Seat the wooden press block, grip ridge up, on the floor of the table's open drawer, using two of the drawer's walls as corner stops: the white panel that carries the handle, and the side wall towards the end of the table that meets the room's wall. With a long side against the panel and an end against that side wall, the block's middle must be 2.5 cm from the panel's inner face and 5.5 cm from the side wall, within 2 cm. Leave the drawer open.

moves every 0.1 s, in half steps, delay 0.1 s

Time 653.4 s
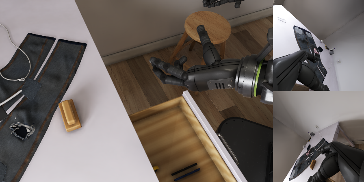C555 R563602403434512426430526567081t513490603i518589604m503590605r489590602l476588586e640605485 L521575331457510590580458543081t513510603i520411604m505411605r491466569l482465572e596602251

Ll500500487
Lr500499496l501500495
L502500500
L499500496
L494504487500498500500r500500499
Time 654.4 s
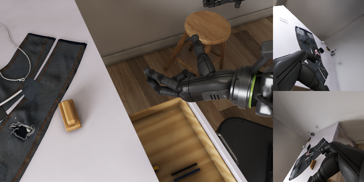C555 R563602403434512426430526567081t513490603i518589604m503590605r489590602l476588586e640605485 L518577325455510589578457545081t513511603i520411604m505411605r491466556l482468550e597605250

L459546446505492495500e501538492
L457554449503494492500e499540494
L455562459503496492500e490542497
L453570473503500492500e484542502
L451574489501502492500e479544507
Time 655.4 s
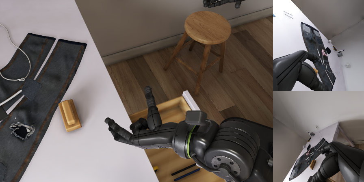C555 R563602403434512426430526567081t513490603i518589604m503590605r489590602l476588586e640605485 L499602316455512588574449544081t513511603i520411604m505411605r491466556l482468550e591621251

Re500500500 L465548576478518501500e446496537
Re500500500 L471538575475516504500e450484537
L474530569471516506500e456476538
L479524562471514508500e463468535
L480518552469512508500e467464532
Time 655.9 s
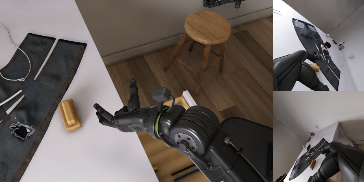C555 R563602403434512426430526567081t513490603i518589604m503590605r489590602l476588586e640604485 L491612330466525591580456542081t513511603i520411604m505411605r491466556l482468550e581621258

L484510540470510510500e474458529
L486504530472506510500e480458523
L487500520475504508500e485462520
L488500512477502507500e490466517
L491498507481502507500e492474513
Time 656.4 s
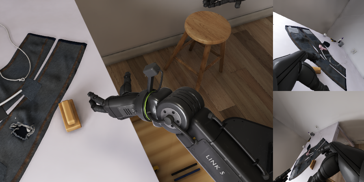C555 R563602403434512426430526567081t513490603i518589604m503590605r489590602l476588586e640604485 L487615338470541586585470544081t513511603i520411604m505411605r491466556l482468550e576613263

L495498503487502506500e495480509
L498496502492500503500
L500498500496500501500
L502498500
hold
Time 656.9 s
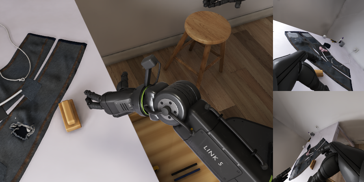C555 R563602403434512426430526567081t513490603i518589604m503590605r489590602l476588586e640604485 L486615339469548582586477545081t513511603i520411604m505411605r491466556l482468550e575609265

hold
hold
hold
L504496501
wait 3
L491512505496502499500t500499500i500503501m500501500
L477526507490504501500t500494501i500509501m500507500
L460546512484504500500t500488501i500514501m500512500
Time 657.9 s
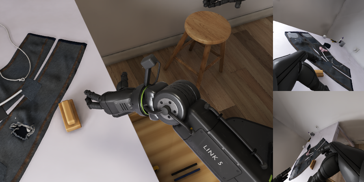C555 R563602403434512426430526567081t513490603i518589604m503590605r489590602l476588586e640604485 L485616339470549582586477545081t513510603i520413605m505411605r491466556l482468550e575609265

L447560515480506501500t500485501i500512500m500512500
L435576519476508501500t500491500i500501499
L424588521474508500500t500489500i500504500m500505500r500500499l500500499e450502570
L418594523470508500500t500497500i500502500m500502500r500500499l500499500
L416596522469508502500t500493500i500504500m500503500
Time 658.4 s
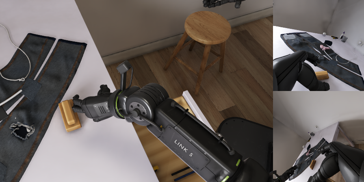C555 R563602403434512426430526567081t513490603i518589604m503590605r489590602l476588586e640604485 L473631342475561575589483543054t513492605i520426605m505425605r492466555l482467550e567609274

L418592523469508502500t500502500r500500501
L422590521471508502500m500502500
L433578519474508500500l500501500
L443566516478506501500
L458550512484504502500
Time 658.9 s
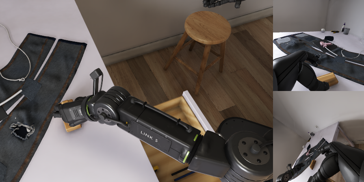C555 R563602403434512426430527567081t513490603i518589604m503590605r489590602l476588586e640604485 L457649346480575563591491540052t513493605i520428605m505428605r492466556l482467550e557614293

L470536510488502502500
L483522506
hold
hold
hold
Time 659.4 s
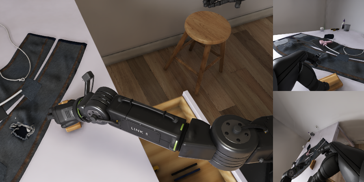C555 R563602403434512426430526567081t513490603i518589604m503590605r489590602l476588586e640604485 L452655347480579559592494539052t513493605i520428605m505428605r492466556l482468550e554619304

hold
L501516506t500497500i500503500m500503500
L500534514t500495500i500505500m500505500
L497558522i500505500m500505500
L496570528500498500500t500496500i500505500m500505500
L496574528t500497500i500502500m500502500r500500499
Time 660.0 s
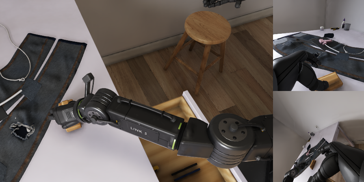C555 R563602403434512426430526567081t513490603i518589604m503590605r489590602l476588586e640604485 L451660349480579558592495539044t513489605i520433605m505432605r492466556l482468550e553621307

L496568526t501483497i499508499m500508498r500500498l500499498
L497554520t500499500i500501500m500501500r500500499l501500500
L500540514t501487497i500507499m500507498r500500499l501500499
L501524508t499506501i501497501m500497501r500500501l500500501
hold
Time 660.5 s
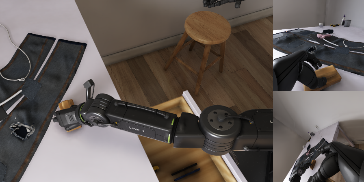C555 R563602403434512426430526567081t513490603i518589604m503590605r489590602l476588586e640604485 L449673354480579558592494539029t513480604i520439605m505438604r492466555l482467549e553629317

L504510503t499508501m500496501l500500501
Lt500504500
R498500500 Lt500501500
Lr500500502
Lt500493500i500507499m500505500r500500501
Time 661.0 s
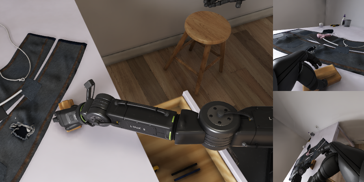C555 R564602403434512426430526567081t513490603i518589604m503590605r489590602l476588586e640605485 L449673354479579557592495540037t512486604i520436606m505436605r491467554l482467550e553630320

Lt500488500i500513500m500511500
Lt500488500m500512500
Lt500497499i499502499m500501499
Lt501487496i498506497m500504497r500499499l500500498
Lt503477491i498511495m500509495r500499498l501500498
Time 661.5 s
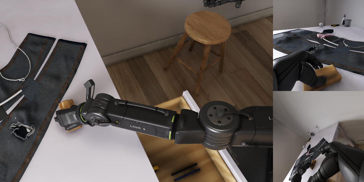C555 R564602403434512426430526567081t513490603i518589604m503590605r489590602l476588586e640605485 L449673354479579557592495540023t512479605i521444606m505443606r491467554l482467550e553630320

Lt503473489i498513495m499512495r500500498l501500498
Lt503472488i498515495m499513495r500500498l501500498
L506498503t503472489
L509478505m500512496r500500498l500500498
L517452507r500500498l500500498e500456447
L531424507t503475490i499513496m500510496r500500498
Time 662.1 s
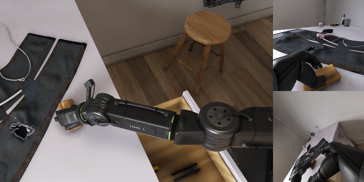C555 R563602403434512426430527567081t513490603i518589604m503590605r489590602l476588586e640605485 L449673354480579557592495539020t512477604i519444605m505444604r491466551l482467547e553630318

L562422505t503474490i499514496m499512496r500499498l500499498
L598446504500500500500t503472489m499513495r500499498
L628472506r500499498
L645492507l500499499
L650498510
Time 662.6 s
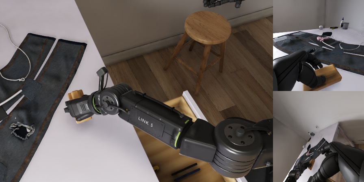C555 R563602403434512426430526567081t513490603i518589604m503590605r489590602l476588586e640604485 L462662356479579557591495540020t512477604i520444605m505444605r491465548l482466544e555616298

L650500510e539486415
L650502510e537492428
L650502510e535498436
L650504512e532502446
L650504512e529506454
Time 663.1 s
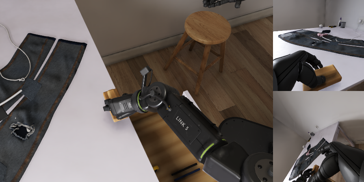C555 R563602403434512426430526567081t513490603i518589604m503590605r489590602l476588586e640604485 L491663358479579558591495540020t512477604i520444605m505444605r491465548l481465543e563613279

L646514511e524512461
L642530510e516516474
L634550511e506522489
L624570510e498532498
L612586510e491542509
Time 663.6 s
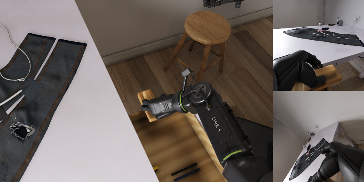C555 R563602403434512426430526567081t513490603i518589604m503590605r489590602l476588586e640604485 L520667360479579558591495540020t512477604i520444605m505443605r491465548l481465543e568615272

Re498506500 L600594510e485546520
Re498504500 L587592511e482546526
L574582509e482544528
L560566507
L546550505
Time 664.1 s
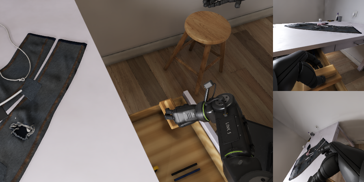C555 R563602403434512426430526567081t513490603i518589604m503590605r489590602l476588586e640605485 L540686362479579558592495540020t512477604i520444605m505443605r491465548l481465543e564626277

L532532503
hold
Lt505473489i498515495r500499499
L504500501500502500500
L502498500
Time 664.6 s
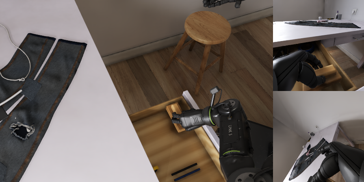C555 R563602403434512426430526567081t513490603i518589604m503590605r489590602l476588586e640605485 L545692362479579558592495540020t512477604i521444605m505443605r491464547l481465543e564629278

hold
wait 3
L500498498
L498500498
hold
hold
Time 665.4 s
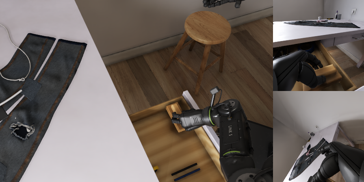C555 R563602403434512426430526567081t513490603i518589604m503590605r489590602l476588586e640605485 L545692362480579558592495539020t513477604i521444605m505444605r491464547l481465543e564629278

hold
L505512505496500499500
L509526509492498497500
L510538512490498497500
L508540511490498497500
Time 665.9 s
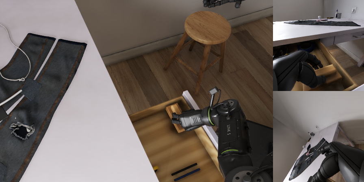C555 R563602403434512426430526567081t513490603i518589604m503590605r489590602l476588586e640605485 L545695363480580556592495539020t513477604i521444605m505444605r491464547l481465543e563630280

L506534513492500497500
L504526513
L502516512
L500508512
hold
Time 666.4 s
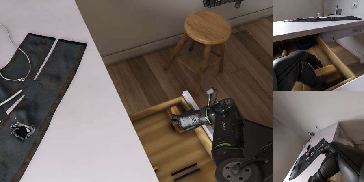C555 R563602403434512426430526567081t513490603i518589604m503590605r489590602l476588586e640605485 L546701366482583553592495540020t513477604i521444605m505444605r491464547l481465543e560633285

hold
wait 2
Lt502485496i498508498m500507498
L499498504t501500500i500500501m500501500
Lt500501500i500499500m500499500
Lt501501500i501498500m500498500
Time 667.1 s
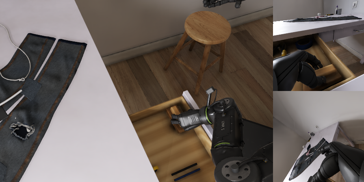C555 R563602403434512426430526567081t513490603i518589604m503590605r489590602l476588586e640605485 L546701366482583553591495540023t512479604i521443606m505443605r491464547l481465543e560634286

Lt501501500m500498500
Lt501502500i500497500m500497500
Lt500503500i500497500m500497500
Lm500499500
Lr500500501l500501503
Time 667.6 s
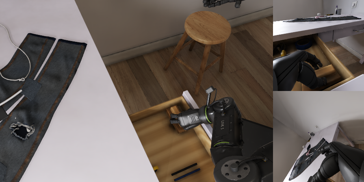C555 R563602403434512426430526567081t513490603i518589604m503590605r489590602l476588586e640605485 L546701367482583553592495540030t513482604i521440606m505439605r491464547l481465543e560634287

Li499499500r500502505
Lm500499500r500501504l501502503
L500498500r500502505l501502503
L500486498r500501504
L498468498r500501504
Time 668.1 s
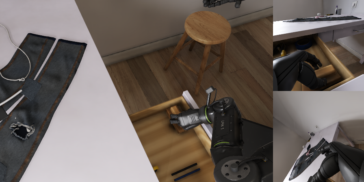C555 R563602403434512426430526567081t513490603i518589604m503590605r489590602l476588586e640605485 L546701367482583553592495540031t512483604i520439606m505439605r492466552l482468548e560634287

L485460492r500500502l500500501
L458468482r500500501
L439490473
L435516472l501499501
L452534481
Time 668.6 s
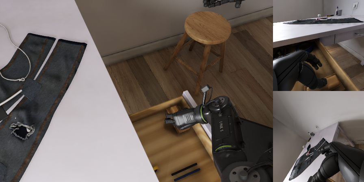C555 R563602403434512426430526567081t513490603i518589604m503590605r489590602l476588586e640605485 L538697363482583553592495540032t512483604i520439606m505438605r492466555l482468549e562630281

L481542493l500499501e505526497
L506536503
L521522511
L524510514
L528506514
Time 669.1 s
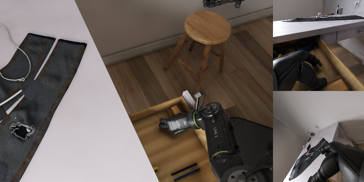C555 R563602403434512426430526567081t513490603i518589604m503590605r489590602l476588586e640605485 L536702363482583553592495540029t513481604i520439606m505438605r492466555l482467550e563634281

L524506514
hold
Lt499506501
L507506507t499508501
Lt498510501
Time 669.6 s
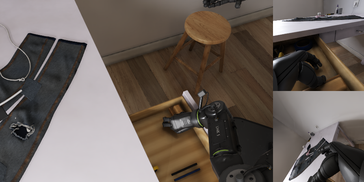C555 R563602403434512426430526567081t513490603i518589604m503590605r489590602l476588586e640605485 L539702364482583553592494540025t513477604i520439606m505438605r492466555l482467550e562635282

Lt498511501
Lt498512501
hold
L504504503t499512500i500499500m500499500
L492490499t499518500i500493500m500493500
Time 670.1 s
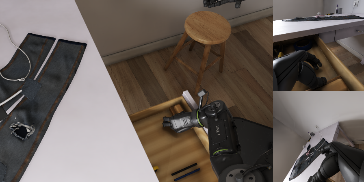C555 R563602403434512426430526567081t513490603i518589604m503590605r489590602l476588586e640605485 L539702364482583553592494539029t513480604i520439606m505438605r492466555l482467550e562635283

L479470493t499526498i500488500m500488500
L472442484t499532496i500484500m500484500
L471416478t501531493i500483500m500483500e513450466
L472398472t501526491i500487499m500484500
L474388472t501510496i500491498
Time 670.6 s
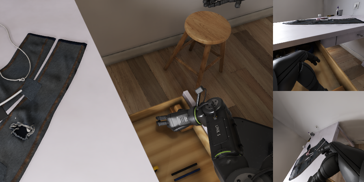C555 R563602403434512426430526567081t513490603i518589604m503590605r489590602l476588586e640605485 L535693362482583553592495540081t512517601i520417606m505418606r492466555l482467550e564631279

L476388472t500495502
L480394473t499491504
L483406477500502500500
L487420480t500495502e522466475
L490438484
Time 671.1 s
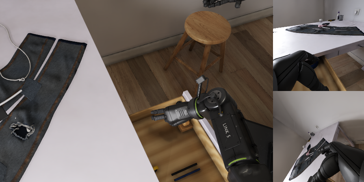C555 R563602403434512426430526567081t513490603i518589604m503590605r489590602l476588586e640605485 L530673356482583553592495540081t512512603i520414605m505411606r492466555l482467550e569621270

L494456489
L497474493
L498486498
hold
hold
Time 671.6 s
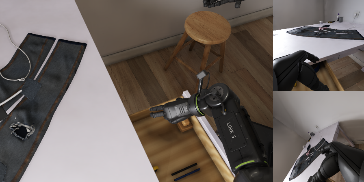C555 R563602403434512426430526567081t513490603i518589604m503590605r489590602l476588586e640605485 L528665355482583553592495539081t513511603i520414605m505411606r492466555l482467550e572618267

hold
hold
hold
hold
hold
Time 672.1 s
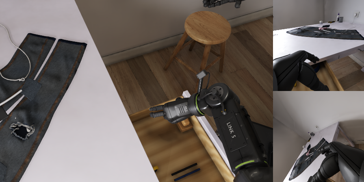C555 R563602403434512426430526567081t513490603i518589604m503590605r489590602l476588586e640605485 L528665355482583553592495539081t513511603i520414605m505411606r492466555l482467550e572618267

hold
hold
